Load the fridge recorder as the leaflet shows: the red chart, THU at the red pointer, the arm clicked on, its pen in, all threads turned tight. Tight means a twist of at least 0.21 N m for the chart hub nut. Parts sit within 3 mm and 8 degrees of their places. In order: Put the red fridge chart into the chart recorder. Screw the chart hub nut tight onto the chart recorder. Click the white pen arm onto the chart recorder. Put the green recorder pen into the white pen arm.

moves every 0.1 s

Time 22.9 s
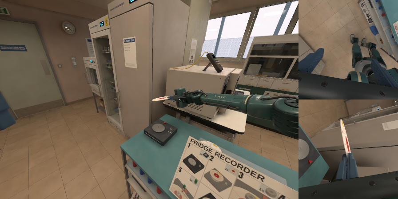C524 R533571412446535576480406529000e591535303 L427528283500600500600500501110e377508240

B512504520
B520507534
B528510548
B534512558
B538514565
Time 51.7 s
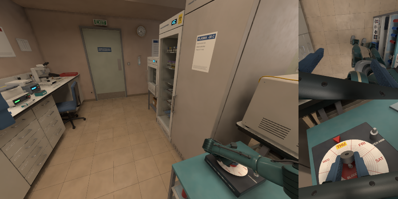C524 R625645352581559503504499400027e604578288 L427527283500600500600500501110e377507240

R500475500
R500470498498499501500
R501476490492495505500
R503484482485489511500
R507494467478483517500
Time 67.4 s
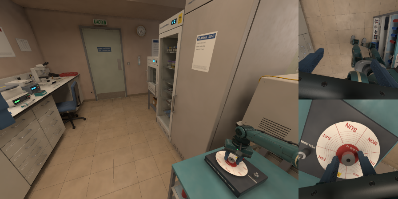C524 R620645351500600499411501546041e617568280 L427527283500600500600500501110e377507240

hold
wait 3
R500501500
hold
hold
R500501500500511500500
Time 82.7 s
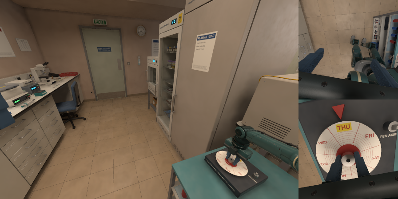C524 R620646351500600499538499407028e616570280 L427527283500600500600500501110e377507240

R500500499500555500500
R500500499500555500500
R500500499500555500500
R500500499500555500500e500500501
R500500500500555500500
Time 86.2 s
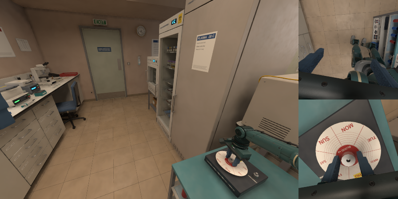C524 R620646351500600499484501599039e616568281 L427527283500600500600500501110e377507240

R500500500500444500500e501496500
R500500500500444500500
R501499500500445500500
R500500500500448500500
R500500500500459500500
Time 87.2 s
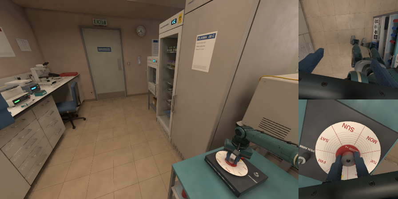C524 R620646351500600499422501562027e617568281 L427527283500600500600500501110e378507240

R500500500500554500500
R500500500500556500490
R500500500500556500500
R500500500501555500500e501498500
R501500500501555500500
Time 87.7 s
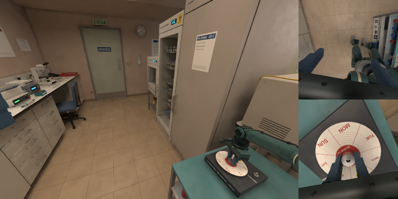C524 R620646351500600499504501600027e616568281 L427527283500600500600500501110e377507240

R501500499500555500500
R500500499500555500500
R500500499500555499500
R500500499500555499500
R500500499500555499500e501499500
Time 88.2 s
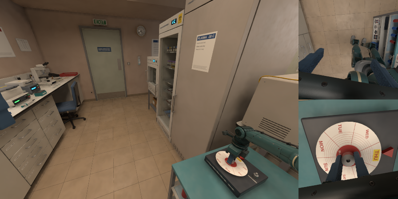C524 R620646351500600499588501547027e616569280 L427527283500600500600500501110e377507240

R500500499500556499500
R500500499500556499500
R500500499500555499500
R500500499500555499500e500499499
R500500499500555499500
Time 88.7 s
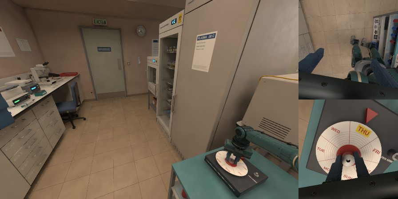C524 R620646351500600499579500439027e616569280 L427527283500600500600500501110e377507240

R500501499500556499500
R500501499500555499500
R500501499500555499500e501499500
R500501499500555499500
R500501499500555500500
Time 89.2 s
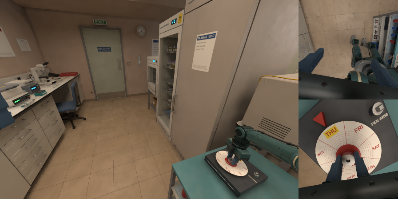C524 R620646351500600499486499401027e616569280 L427527283500600500600500501110e378507240

R500501499500555500500
R500501499500555500500
R500501500500555500500
R500501500500553500500e500498499
R500501500500540500500
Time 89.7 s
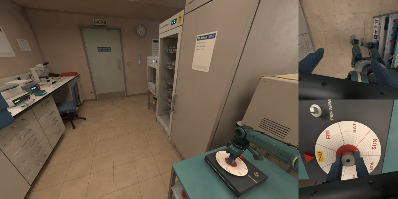C524 R620646352500600499409499458027e616570280 L427527283500600500600500501110e378507240

R500501500500526500500
R500500500500513500500
hold
hold
hold
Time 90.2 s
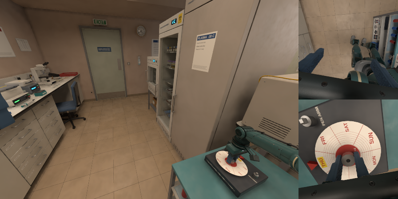C524 R620646351500600499403500474027e616570280 L427527283500600500600500501110e378507240

R500500500500489500512
R500500500500475500500
R500500500500460500500
R500500500500448500500
R500500500500442500500
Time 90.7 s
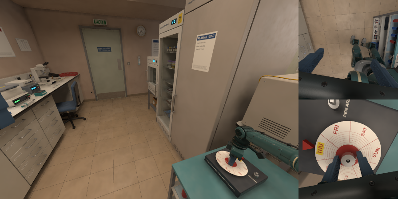C524 R620646351500600499441499419039e616570280 L427527283500600500600500501110e378507240

R500500500500442500500e501495501
R500500500500441500500
R500500500500441500500
R500500500500441500500
R500500500500441500500
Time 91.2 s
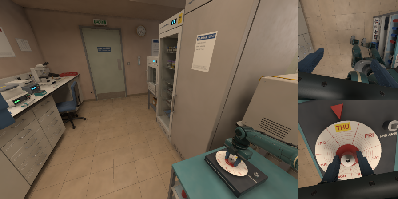C524 R620646351500600500546500411039e617569280 L427527283500600500600500501110e378507240

R500500500499442500500
R500500500499441500500
R500500501500441500500e500496501
R500500500500441500500
R500500500500441500500
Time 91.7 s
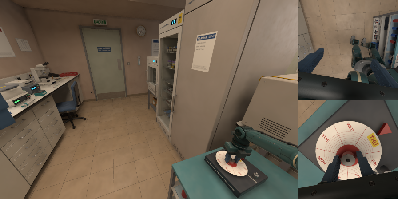C524 R620646351500600499600500503039e616569280 L427527283500600500600500501110e377507240

R500500500500441500500
R500500500500442500500
R500500500500442500500
R500500500500441500500e501496501
R500500500500442500500
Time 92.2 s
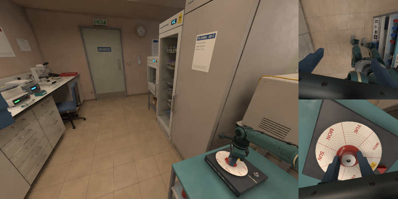C524 R620646351500600499542501591039e617568280 L427527283500600500600500502110e378507240

R501500500500441499500
R500500500500442499500
R500500500500441500500
R500500500499444500500
R500500500499458500500e499496502
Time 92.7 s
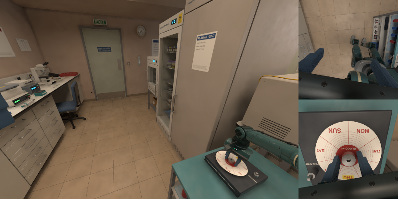C524 R620646351500600499448501585039e617568280 L427527283500600500600500501110e378507240

R499500500500475500481
R500500500500498500500
R500500500500518500500
R501500500500537500500
R501500500500551500500
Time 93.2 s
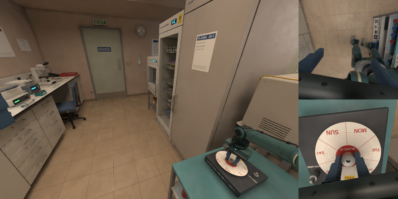C524 R620646351500600499455501589029e616568281 L427527283500600500600500501110e378507240

R501500500501556500500
R501500500501557500500
R501500500500557500500e500498500
R501500499500556500500
R501500499500556500500
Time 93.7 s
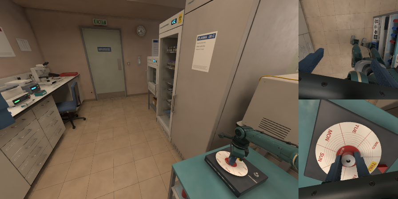C524 R620646351500600499565501576029e616568281 L427527283500600500600500501110e378507240

R501500499500557499500
R501500499500557499500
R501500499500557500500e501498498
R500500499500557500500
R500500499500553499500
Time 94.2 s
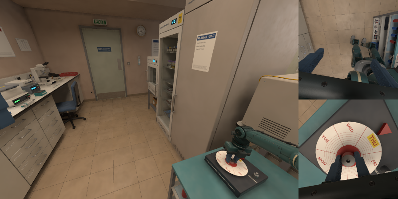C524 R620646352500600499600500490029e616569281 L427527283500600500600500501110e378507240

R500500499500541499500
R500500499500527500500
R500500500500491500500
hold
hold
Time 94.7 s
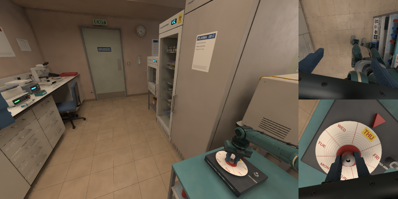C524 R620646352500600499594500466029e616569280 L427527283500600500600500501110e378507240

hold
hold
R500500501500506500500
R500500501500513500500
R500500501500516500500
R500500501500516500500
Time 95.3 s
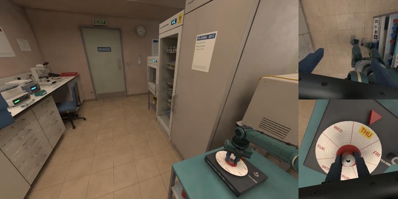C524 R620646352500600499588500453029e616570280 L427527283500600500600500501110e378507240

R500500500500513500500
R499500499500508500500
R499500500500506500500
R500500500500506500500
R500500500500506500500
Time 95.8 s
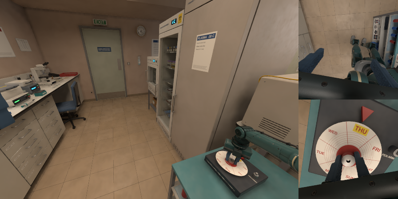C524 R620646352500600499580499439029e616570280 L427527283500600500600500501110e377507240

R500500500500506500500
R499500500500509500500
R499500500500514500500
R499500500500516500490
R500500500500516500500e501496501
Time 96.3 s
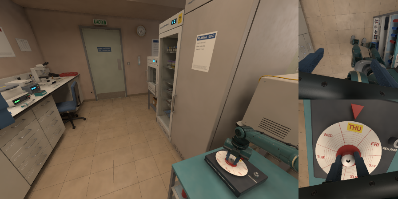C524 R620646352500600499565499424027e616570280 L427527283500600500600500501110e378507240

R500500500500516500500
R500500500500516500500
R500500500500497500500
hold
hold
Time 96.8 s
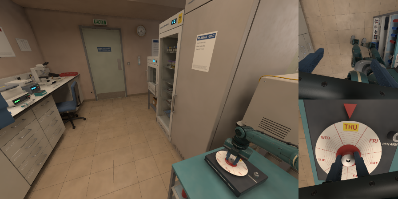C524 R620646352500600499557499418027e616569280 L427527283500600500600500501110e378507240

R500500500500499500500
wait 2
R500500500500503500500
R500500500500506500500
R500500500500506500500
hold
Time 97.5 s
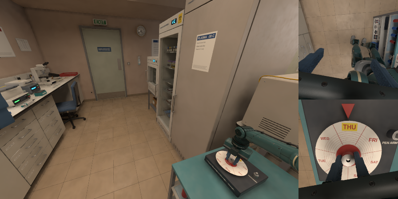C524 R620646352500600499553499415027e616569280 L427527283500600500600500501110e378507240

hold
R500500500500502500517
hold
hold
hold
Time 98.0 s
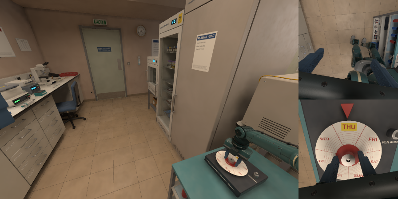C524 R620646352500600499552499415044e616569280 L427527283500600500600500501110e378507240

hold
hold
R500493500
R500484500
R501477499500496500500
R503475496500489500500
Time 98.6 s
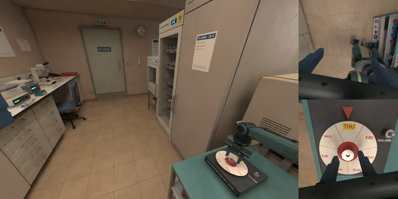C524 R620640351500600499554499416044e618567279 L427527283500600500600500501110e378507240

R509476485500477500500
R515480473500465500497
R522486460500458500500
R527491453499456500500
R529495449499457500500
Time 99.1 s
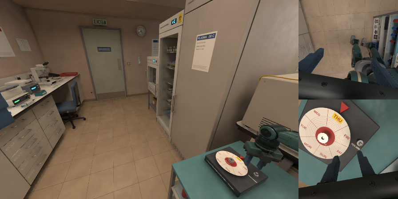C524 R630631335501600500594499465041e630559262 L427527283500600500600500501110e378507240

R529498449500460500496
R529501449500463500500
R529502448499465500500
R529504449499469500500
R530505449500472500497
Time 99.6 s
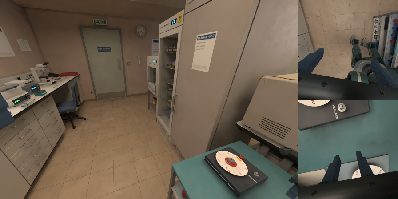C524 R646631307500600500595500532037e636547238 L427527283500600500600500501110e378507240

R529506449500475500500e500480468
R529507449499477500500e498484472
R529508450500483500500
R529509449500489500497
R529510449
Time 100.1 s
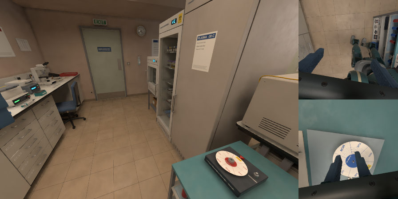C524 R662635279500600500577500564031e635537223 L427527283500600500600500501110e378507240

R528511449
R529513450
R529515451
R526517454
R522519460
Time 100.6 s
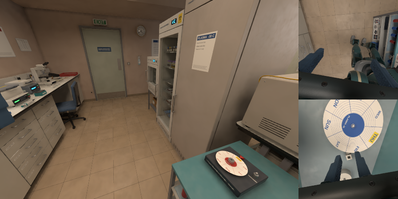C524 R677643252500600501577500564031e634537218 L427527283500600500600500501110e378507240

R515518474499499499500
R508514487
R504508495
R501502498500500500500
hold
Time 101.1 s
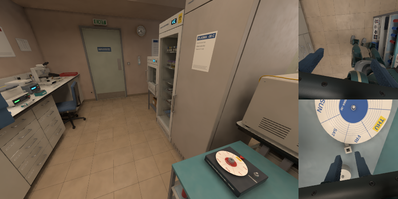C524 R682648244500600500576500565031e635541220 L427527283500600500600500501110e378507240

hold
R499506501499497500500
R498512502499495500500
R499516502
R500517501500499500500
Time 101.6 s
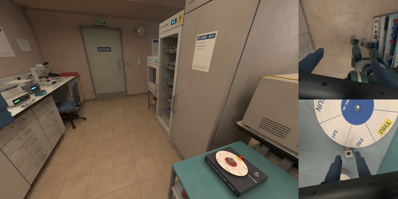C524 R682654245500600499573501568031e635543223 L427527283500600500600500501110e378507240

R499517500
R500514500
hold
R501502500
R500500500
R500500500500500500478
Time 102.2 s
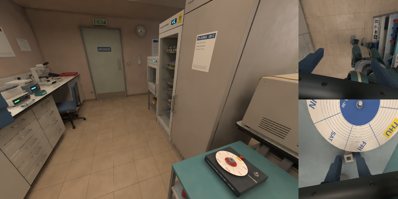C524 R682659245500600499573501568031e636547227 L427527283500600500600500501110e378507240

R500500500
hold
hold
hold
hold
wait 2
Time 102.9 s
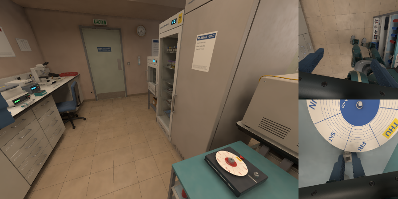C524 R682659245500600499573501568017e636547227 L427527283500600500600500501110e378507240

R497498496
R494497492
R490497488
R485499483
R483499482
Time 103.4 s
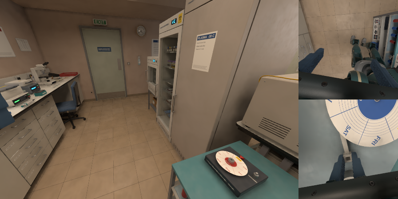C524 R676658238500600499573500568017e635543222 L427527283500600500600500501110e378507240

R483498483
R488492488
R494484495500500501500
R497477502500501501500
R497474510500502500500
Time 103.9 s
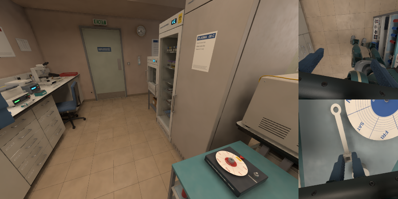C524 R672649236500600499574501568017e633535214 L427527283500600500600500501110e378507240

R492475525500504500500
R487478541500506500500
R483482552500507501500
R482486556500506501500
R482489557500506500500
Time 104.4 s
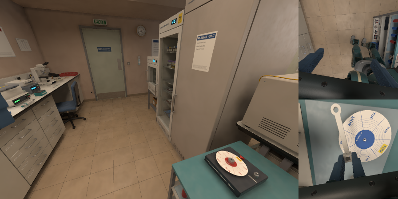C524 R664639260500600499580501560017e633529219 L427527283500600500600500501110e378507240

R481490557500506500500e505511515
R481491558501506500500e506517516
R481492559501506500500
R481493558501506500500
R481494558500506500500
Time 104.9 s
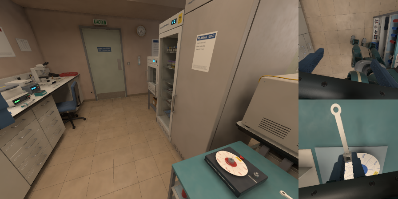C524 R654635289500600499586501551017e635539229 L427527283500600500600500501110e378507240

R482494558500506500500
R482495558501506500500
R481496558501506500500
R481498558500506500500
R482502554500507500500
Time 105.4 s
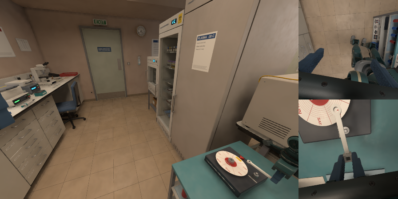C524 R644633320499600499591501541017e634556250 L427527283500600500600500501110e378507240

R484506548501507500500
R489509533501505500500
R495510517500503499500
R498507506
hold
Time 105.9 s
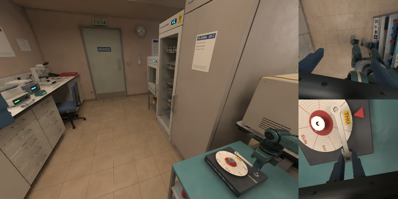C524 R638637336500600499594500533017e628565264 L427527283500600500600500501110e378507240

R500500500501500500500
hold
hold
R502502497499500500500
R503503495
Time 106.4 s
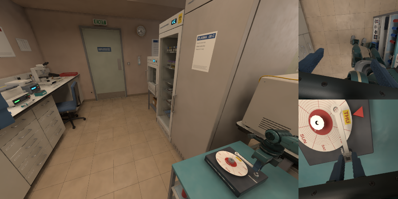C524 R639637335500600499594500533017e628565263 L427527283500600500600500501110e378507240

R503503494499500500500
R503503494499500500500
R502504496
R500505499499500500500
R499505500
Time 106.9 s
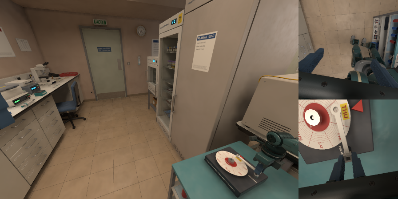C524 R640640333500600497594501533017e628565263 L427527283500600500600500501110e378507240

R500505500
R500505500
R500504500
hold
hold
R500502500
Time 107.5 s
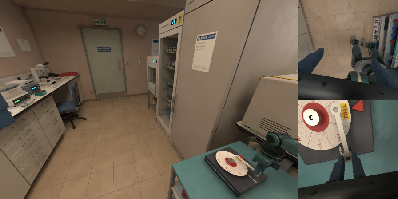C524 R640640333500600498594501533017e628566263 L427527283500600500600500501110e378507240

R499499500
R499500500
R500501500
R500503500
R500504500
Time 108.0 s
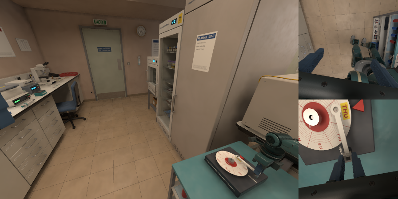C524 R640641333500600497594501533017e628566263 L427527283500600500600500501110e378507240

R500503500
hold
hold
R500502500
R500505500e500498502
R500507500
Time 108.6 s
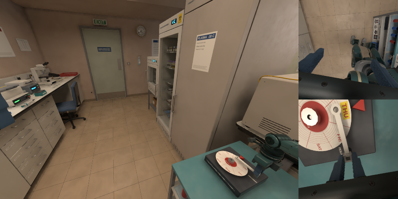C524 R639642333500600497594501533017e627566263 L427527283500600500600500501110e378507240

R500508500
R500510500
R500512500
hold
hold
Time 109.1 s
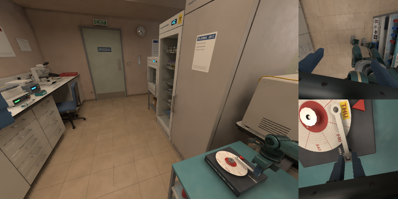C524 R640643334500600498594501533017e628566264 L427527283500600500600500501110e378507241

R499508500
R499504500
R499500500
R500497500
hold
